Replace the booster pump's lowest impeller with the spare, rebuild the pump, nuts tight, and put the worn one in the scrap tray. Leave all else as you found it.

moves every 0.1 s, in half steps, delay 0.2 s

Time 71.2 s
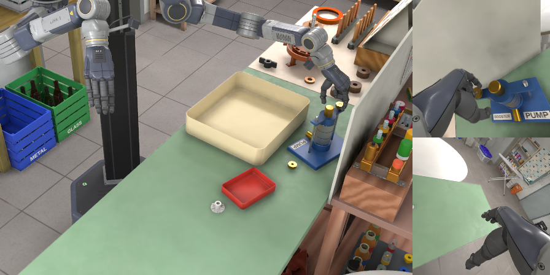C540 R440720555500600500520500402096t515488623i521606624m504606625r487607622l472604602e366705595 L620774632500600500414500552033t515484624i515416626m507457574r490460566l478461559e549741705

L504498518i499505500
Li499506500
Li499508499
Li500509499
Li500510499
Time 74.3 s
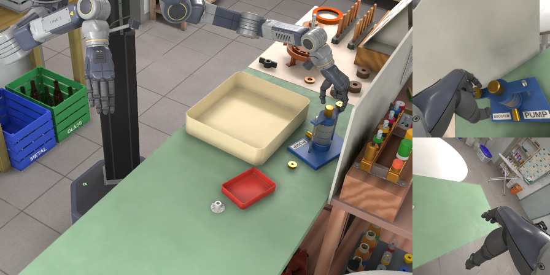C540 R441720555500600500520500402096t515488623i521606624m504606625r487607622l472604602e366705595 L620774632500600500414500552033t515484624i515416626m507457574r490460566l478461559e549741706

L508498518i500506500
L506498523i500507499
L503498530i499508499
L496498530i499510499
L489498529i499512499
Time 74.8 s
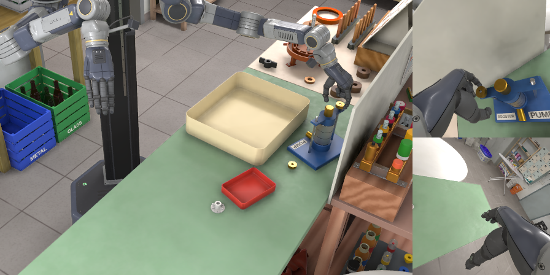C540 R440720555500600500520500402096t515488623i521606624m504606625r487607622l472604602e366705595 L623774635500600499415500552033t515484624i516415625m507457574r490460566l478461559e549740706

L485498525i501513499
L481498516i502512499e495500518
L482498508i502507500
L483498506i501502501
L484500503i500495501
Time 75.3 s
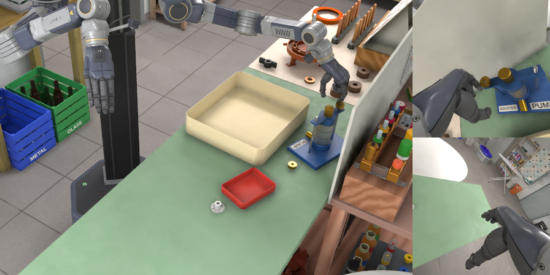C540 R440720556500600500520500402096t515488623i521606624m504606625r487607622l472604602e366705595 L621774641500600500414500552027t515484624i515428624m507457574r490460566l478461559e547741711

L483498497i499493501
L484498490
L486498484i500496500
L487498477
L492498473i501496500
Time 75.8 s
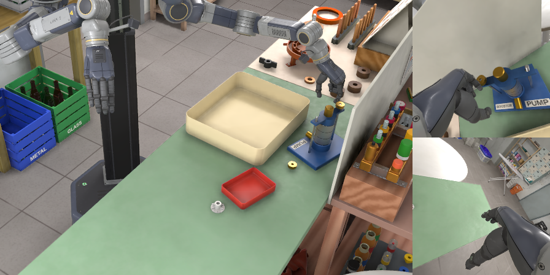C540 R440720556500600500520500402096t515488623i521606624m504606625r487607622l472604602e366705595 L617774641500600500414500551028t515484624i514425625m507457574r490460566l478461559e546743713

L498500472i501493501
L503500474i501491501
L508500479i500489501
L514500487
L515498493i499496500
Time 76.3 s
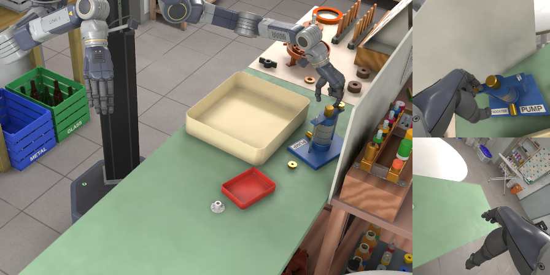C540 R440720555500600500520500402096t515488623i521606624m504606625r487607622l472604602e366705595 L616773633500600500415500552029t515484624i516423626m507457574r490460566l478461559e548742709

L513496499
L512496501i499501500
L511496506
L510496513i499503500
L508498518i500504499
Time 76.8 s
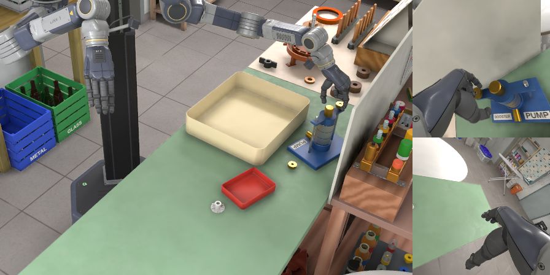C540 R440720555500600500520500402096t515488623i521606624m504606625r487607622l472604602e366705595 L621774632500600500414500552032t515484624i515417626m507457574r490460566l478461559e549741705

L511498515499510498500i500505499
L512498503499526498500i500507499
L513498494500534500500i500507500e508484483
L513498490500534500500
L507498492499524498500i500501500
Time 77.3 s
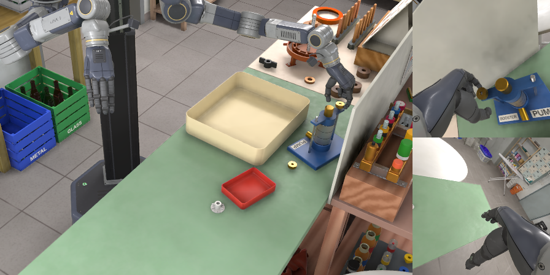C540 R440720555500600500520500402096t515488623i521606624m504606625r487607622l472604602e366705595 L624774634500600499420500560031t515484624i515420625m507457574r490460566l478461559e550740705

Li500499500
L498498501500502500500i500498500
hold
L496496502
Lt500498500i500501500
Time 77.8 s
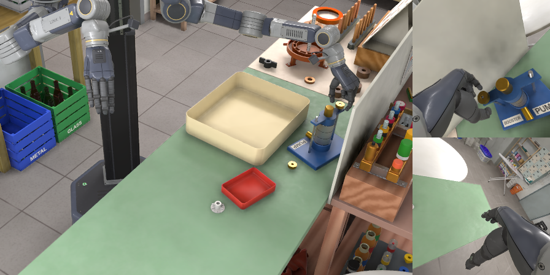C540 R440720555500600500520500402096t515488623i521606624m504606625r487607622l472604602e366705595 L626774632500600500432500573029t515484624i515423625m507457574r490460566l478461559e551738702

Lt500495500i500504500
hold
Lt500495500i500504500
Lt500496500i500504500
Lt500496500i500504500
Lt500496500i500504500
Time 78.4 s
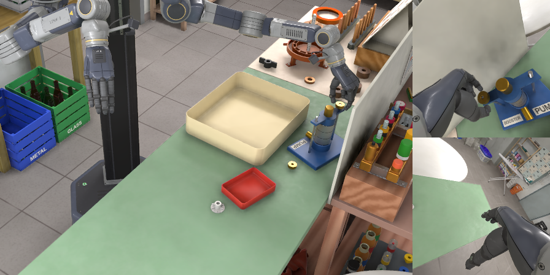C540 R440720555500600500520500402096t515488623i521606624m504606625r487607622l472604602e366705595 L626774632500600500432500573022t515479624i515427625m507457574r490460566l478461559e551738702

Lt500496500i500504500
Lt500496500i500504500
Lt500496500i500499500
Lt500499500i500501500
Lt500494499i501506499r500500499
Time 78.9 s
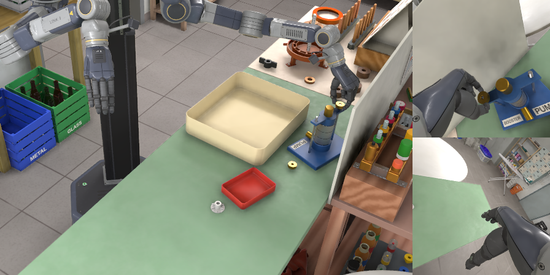C540 R440720555500600500520500402096t515488623i521606624m504606625r487607622l472604602e366705595 L626774632500600500432500573015t515474625i515431625m507457574r490460566l478461559e551738702

Lt501490497i502513497m500500497r500500497l501500497
Lt501487496i502515496
L498498501500498500500m500500497r500500497
L497498503500476500500t502486496m500500497r500500497l501500498
L497498503502444499500m500500497l500500498
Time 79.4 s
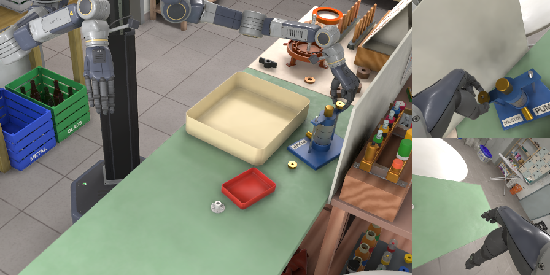C540 R440720555500600500520500402096t515488623i521606624m504606625r487607622l472604602e366705595 L626774632500600500431500573013t515472624i515433625m507457571r490460563l479461557e551738702

L496498502502426499500m500500497r500500497l500500498
L496496502500424500500t501487497i502514497m500500497r500500497l500500498e507490481
L498488501500446500500
L498474501500478500500m500500497r500499498l500499498
L493448499500498500500
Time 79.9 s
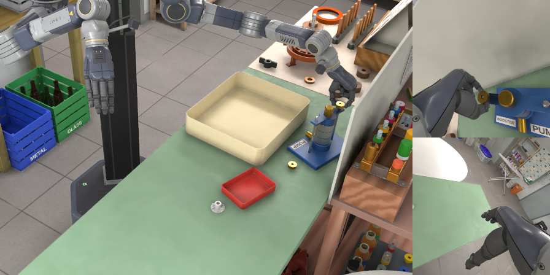C540 R440720555500600500520500402096t515488623i521606624m504606625r487607622l472604602e366705595 L626774632500600500404500526012t515471624i515432625m507457567r490460559l479461554e551737701

L486424493500508500500
L469420477500512500500t501486496m500499498r500499499l500499499e508462494
L447430456500516500500e507468490
L428452441500516500500e505482482
L420476431500516500500m500499499r499499499l500499499e503496474
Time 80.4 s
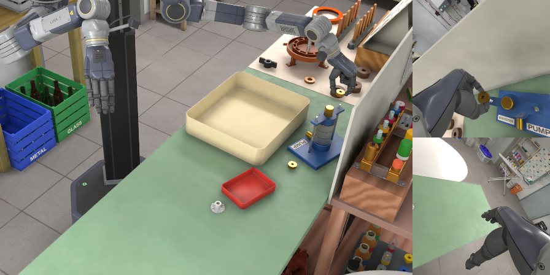C540 R440720555500600500520500402096t515488623i521606624m504606625r487607622l472604602e366705595 L622758629500600500404500528013t515472624i516433625m507456564r490459557l478459552e553730699

L416490429500516500500e502504471
L416496429498516501500e502502466
L416498429498516501500e502498462
L414498429501516502500
L418510432500516500500
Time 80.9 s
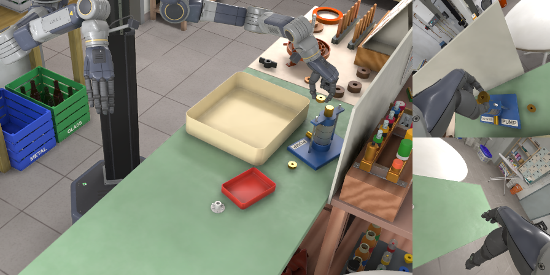C540 R440720555500600500520500402096t515488623i521606624m504606625r487607622l472604602e366705595 L602753611501600500409501541013t515472624i515433625m507455562r490458556l478458551e554728693

L425530438500514500500
L439558449500514500500
L454582462498516501500e489540485
L468596473498516501500e487546500
L476602482500516500500e483552501
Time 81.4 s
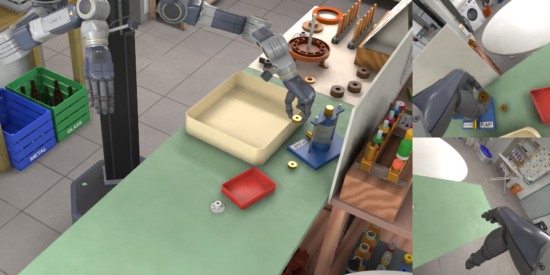C540 R440720555500600500520500402096t515488623i521606624m504606625r487607622l472604602e366705595 L580763591500600500417500555013t515472624i515433625m507455562r490458556l478458551e553733682

L482604489500516500500e480554505
L486606493500516500500e479550507
L491606495499516498500e479548507
L493604499497514499500e478544506
L496590500498512501500t503487497r500499499
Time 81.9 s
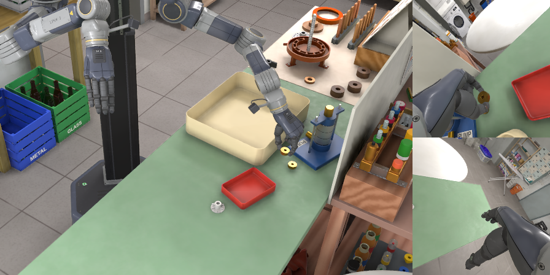C540 R440720555500600500520500402096t515488623i521606624m504606625r487607622l472604602e366705594 L575793587500600501426499568013t515472624i515433625m507455562r490458556l478458551e548747683

L496568502500510500500
L496546502
L496526502
L499510503
hold
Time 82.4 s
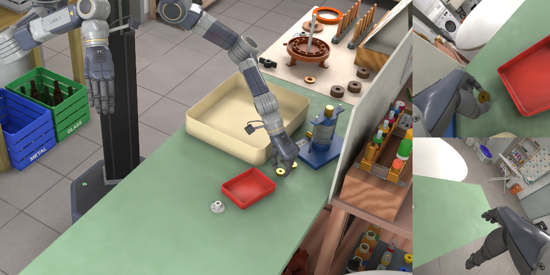C540 R440720555500600500520500402096t515488623i521606624m504606625r487607622l472604602e366705595 L575813587500600500432500574013t517472624i516433625m507455562r490457556l478458551e543756684

Lt500486496
L498500501
Lt500488497i501512497
Lt501494499i501505499
L498498501t501500500i500499500
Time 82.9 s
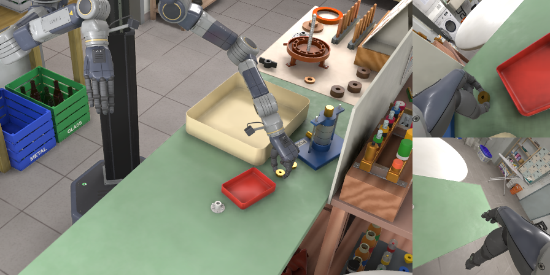C540 R440720555500600500520500402096t515488623i521606624m504606625r487607622l472604602e366705595 L575814587500600500432500574013t516472624i515433625m507455562r490457556l478458551e543756684

Lt501502500i501498500
Lt500503500i500497500
Lt500504500i500497500
L496496502t500508500i500493500m500501504r500501502l500501501
L497488503t499506500i499495500m500501506r500502506l501502505
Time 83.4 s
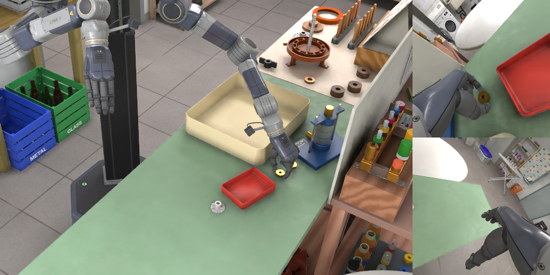C540 R440720555500600500520500402096t515488623i521606624m504606625r487607622l472604602e366705595 L575814587500600500432500574018t516475625i516430625m507455562r490457556l478458551e543756684

L499478503r500501504l500502504
L499456503m499500506r500502504l501502506e513480500
L500434504500496500500m499500506r500501505e518472501
L510418511500492500500l501501504e520466504
L518410520500490500500m500500503r500499503
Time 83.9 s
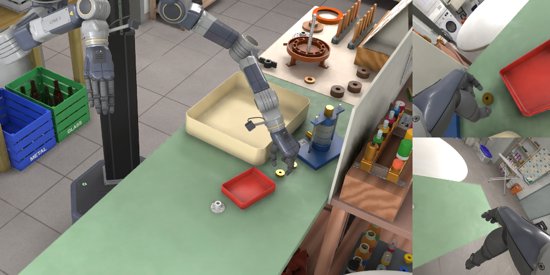C540 R440720555500600500520500402096t515488623i521606624m504606625r487607622l472604602e366705595 L575809587500600500432500574026t516481625i515425625m507456569r490459561l478460555e544754685

L530412532500488500500r500500502l500500501
L542420542500488500500r500500501
L551432549500490500500e514466526
L558442555500490500500e513466529
L560446558500490500500
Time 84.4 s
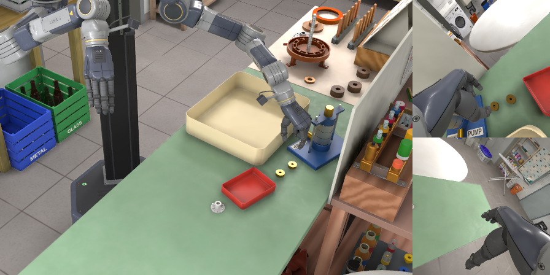C540 R440720555500600500520500402096t515488623i521606624m504606625r487607622l472604602e366705595 L584784595500600500425500566026t515482625i515424625m506456574r490460566l479461559e549746689

L561448560500490500500
L561448560500488500500
L561450560500488500500
L562454557500490500500e507468519
L559460556500492500500
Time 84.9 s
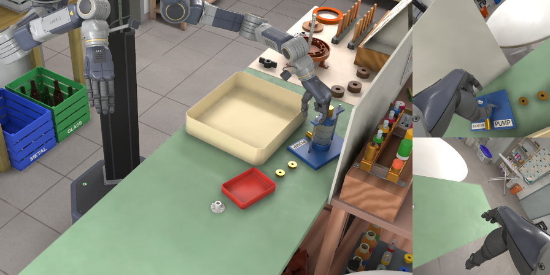C540 R440720555500600500520500402096t515488623i521606624m504606625r487607622l472604602e366705595 L601770611500600500418500558026t515482625i515424625m506456574r490460566l478461559e552738697

L547480549502492499500
L530502532502494499500
L517508517499496498500
L503504507
hold
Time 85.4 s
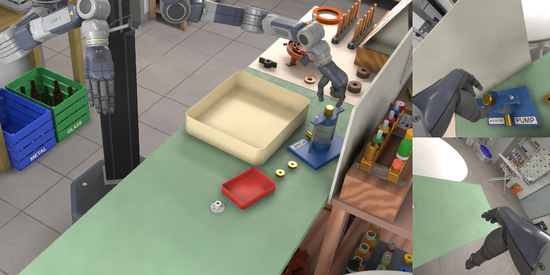C540 R440720555500600500520500402096t515488623i521606624m504606625r487607622l472604602e366705595 L614765623500600500414500552026t515482625i515424625m506456574r490460566l478461559e552733702

hold
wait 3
L497496499
hold
L496496502
hold
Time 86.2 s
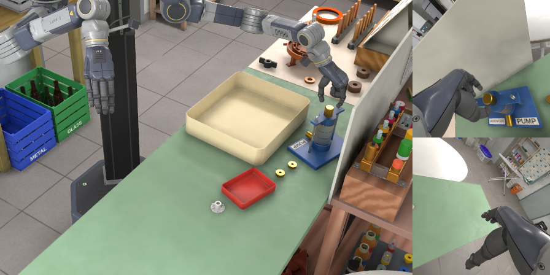C540 R440720555500600500520500402096t515488623i521606624m504606625r487607622l472604602e366705595 L615765623500600500414500551026t515482625i515424625m506456574r490460566l478461559e552734702

hold
L498512501
L498524501
L498526501
L499524503
L499520503500500500500
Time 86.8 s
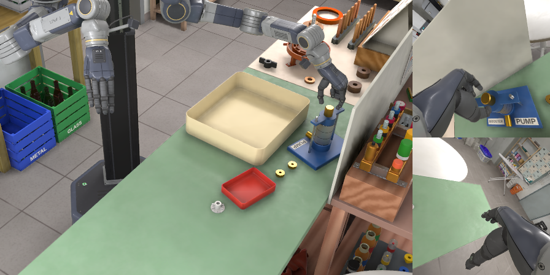C540 R440720555500600500520500402096t515488623i521606624m504606625r487607622l472604602e366705595 L615768623500600500414500551026t515482625i515424625m506456574r490460566l478461559e552735702

L499514503
L496506502
hold
hold
hold
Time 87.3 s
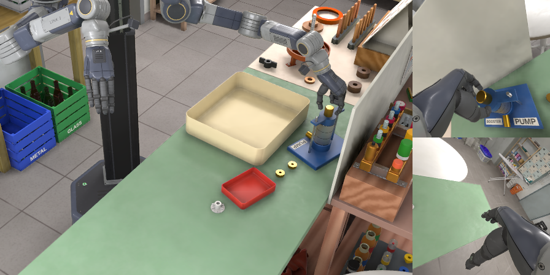C540 R440720555500600500520500402096t515488623i521606624m504606625r487607622l472604602e366705595 L615773623500600500414500551026t515482625i515424625m506456574r490460566l478461559e551738702

hold
Lt499495500i500506500
hold
Lt500495500i500506500
Lt500495500i500506500
Lt500495500i500506500
Lt500495500i500501500
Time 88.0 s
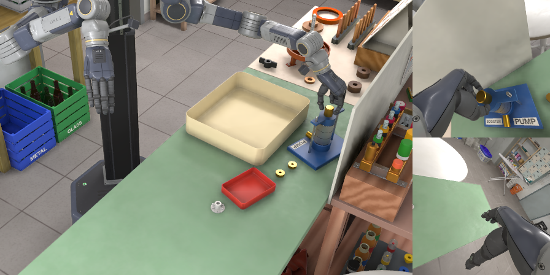C540 R440720555500600500520500402096t515488623i521606624m504606625r487607622l472604602e366705595 L615773623500600500414500551019t515477625i515430626m506456574r490460566l478461559e551738702

Lt500498500
Lt501492498i502511497m500500499r500500499
Lt502484495i503520494m500500497r500500497l501499498
Lt502478492i504526491
L496492502m500500497r500500497l501499497
L496478502i503524492m500500497r500500497e505484497
L498460501t502478493m500500497l500500498e509474496
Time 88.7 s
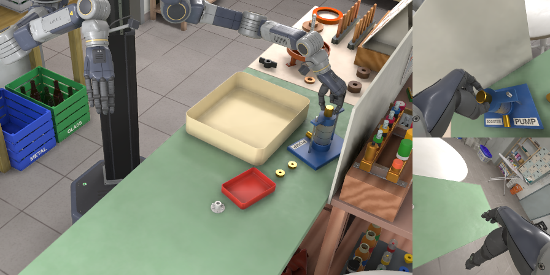C540 R441720555500600500520500402096t515488623i521606624m504606625r487607622l472604602e366705595 L615773623500600500414500551013t515472624i516433625m506456571r490460563l479460558e551738702

L496446502i503523492m500500497r500500497l500500498e509470496
L486434498
L467428491m500500497r500499497l500499498
L443438482
L418458474m500500497r500499498l500499498
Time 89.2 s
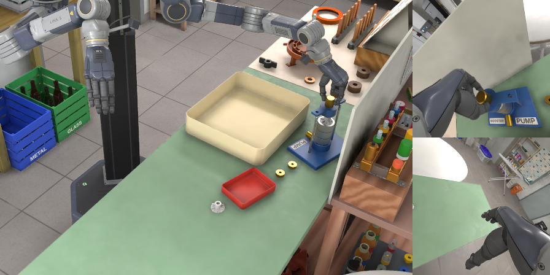C540 R441720555500600500520500402096t515488623i521606624m504606625r487607622l472604602e366705595 L613761622500600500414500551013t515473624i516434625m506456567r490460559l479460554e552732702

L404476469e502494495
L399488467e502498490
L399494467m500499499r500499499l500499498e503500483
L399496467e504498476
L399494467e505498467
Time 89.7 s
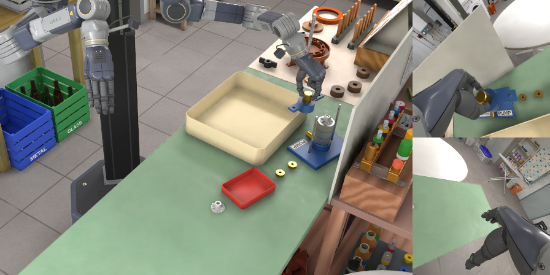C540 R440720555500600500520500402096t515488623i521606624m504606625r487607622l472604602e366705595 L589754614501600500414501551013t515473624i516434625m506456564r490459557l478459552e553730702

L397494468r499499499e504498456
L397496468e504496452
L399496467e503494446
L399494467e501492436
L399494467e498490428
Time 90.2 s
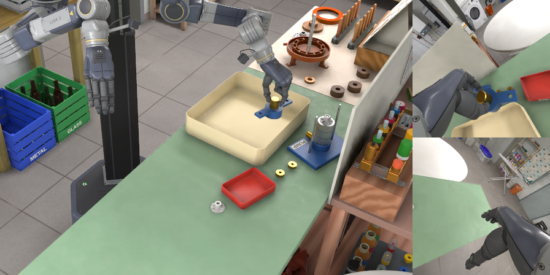C540 R440720555500600500520500402096t515488623i521606624m504606625r487607622l472604602e366705595 L562754604500600500414501551013t515473624i516434625m506455563r490458556l478458550e554730693

L399498467e493492424
L400502469e492478425
L407520470e488478431
L420546475e484500441
L436570481e482528456
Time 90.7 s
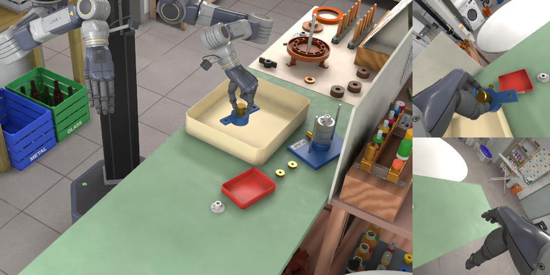C540 R440720555500600500520500402096t515488623i521606624m504606625r487607622l472604602e366705595 L537755596500600500414500551013t515473624i516434625m506455563r490458556l478458550e553727674

L455586488e483542473
L468594493e485546487
L478598495e484548494
L485598496e484548499
L489596501
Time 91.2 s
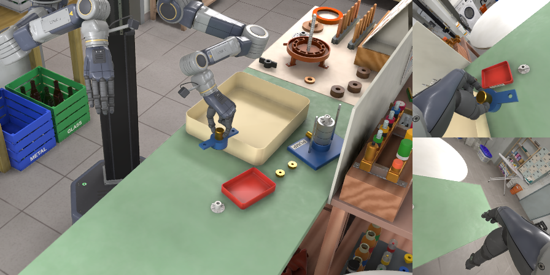C540 R440720555500600500520500402096t515488623i521606624m504606625r487607622l472604602e366705595 L520779590500600500414500551013t515473624i516434625m506455563r490458556l478458550e549734664

L492584502
L496564502
L499542503
L499524503
L499510503
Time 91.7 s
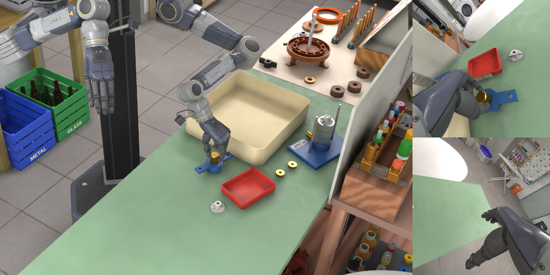C540 R440720555500600500520500402096t515488623i521606624m504606625r487607622l472604602e366705595 L519803590500600500414500551013t515473624i516434625m506455563r490458556l478458550e545746665

hold
Lt503477492r500499500
hold
hold
hold
hold
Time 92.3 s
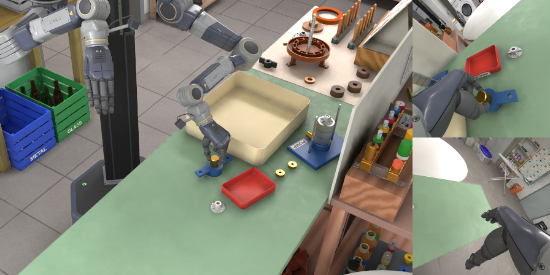C540 R440720555500600500520500402096t515488623i521606624m504606625r487607622l472604602e366705595 L519805590500600500414500551013t516473624i516434625m506455563r490457556l478458550e544748666

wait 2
L499498503t501488497i501512497
Lt500501500i500501500
Lt500501500i500498500
Lt500502500i500497500
Lt500503500i500496500
L498496501t500508500i500493500m500501503r500501502l500501501
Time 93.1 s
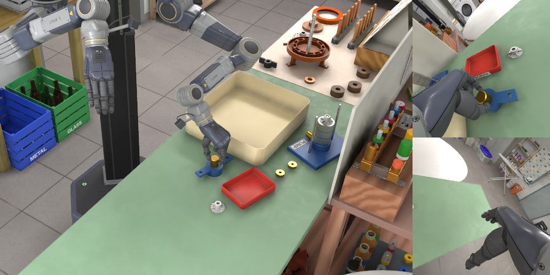C540 R440720555500600500520500402096t515488623i521606624m504606625r487607622l472604602e366705595 L519805590500600500414500551016t516475624i515432626m506455563r490457556l478458550e544748666

L498486501t500515500i500486500m500501506r500500504l501502505
L501472502500498500500t500518500i500483500m500502507r500501505l500502504
L511454510493492499500m500501507r500503505l501502506
L526444519486484498500m500500505r500503504
L549450530481476498500r500502503l501501504
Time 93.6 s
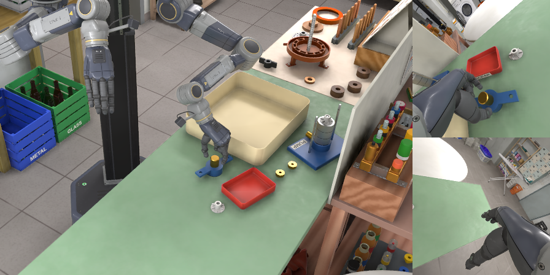C540 R440720555500600500520500402096t515488623i521606624m504606625r487607622l472604602e366705595 L519803590500600500414500551032t516485624i515421626m506456567r490457559l478460553e544747666

L569462539479472498500r500500502e517496565
L577474542478472499500m500500501r500500502e513500576
L577482543477472498500e507504578
L577486543477472498500r500500501e500508577
L577484542477472498500e495508575
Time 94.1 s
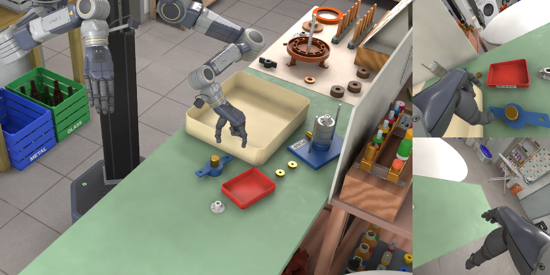C540 R440720555500600500520500402096t515488623i521606624m504606625r487607622l472604602e366705595 L532791596503599484406508533047t516496624i515412626m506456573r490460564l479461559e548746681

L577484542477472498500e491508570
L576486544477472498500e486510566
L576486544478472499500e484510560
L577486543478472499500e481512553
L577486542477470498500e479514545
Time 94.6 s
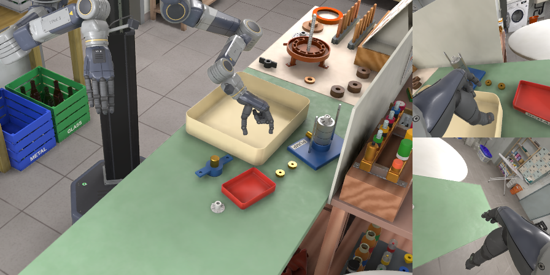C540 R440720555500600500520500402096t515488623i521606624m504606625r487607622l472604602e366705595 L555787607511593465401514504047t516496624i515412626m506457574r490460565l479461559e546749703

L577486542477470498500e478514539
L577486542477472498500e479512532
L575486543477472498500e480514527
L575486543477472498500e482514519
L576486540477472498500e485514511
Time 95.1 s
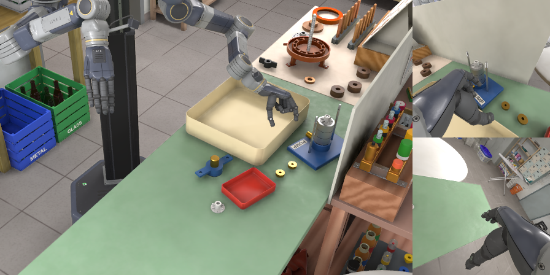C540 R440720555500600500520500402096t515488623i521606624m504606625r487607622l472604602e366705594 L579783619526582449405512471047t516496624i515412626m506457574r490460565l479461559e540752716

L577488537477470498500e490514502
L577494533479472497500e495512494
L567504517481476498500e499512483
L550512503484482499500e503512474
L526508499493490499500e502508481
